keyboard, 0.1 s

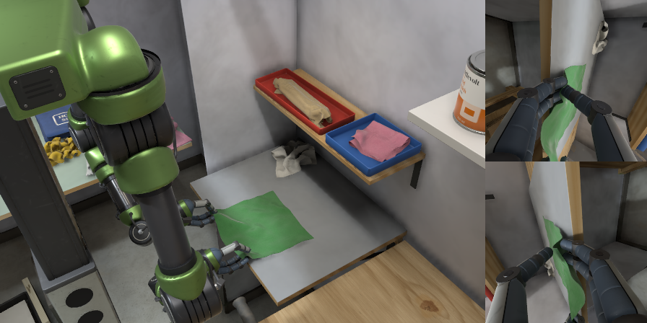R -74 1076 849, 78 44 45, -40 90 -18, 12, tips 0 -29 145, 12 0 147, -12 0 147. L -166 1064 1027, 76 47 45, 41 -88 24, 0, tips 0 0 144, 12 -8 148, -12 -9 148. Base. Camera 1997, -4 64 77, 100 7 0

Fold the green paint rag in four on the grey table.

R> x5 thumb 0 2 0
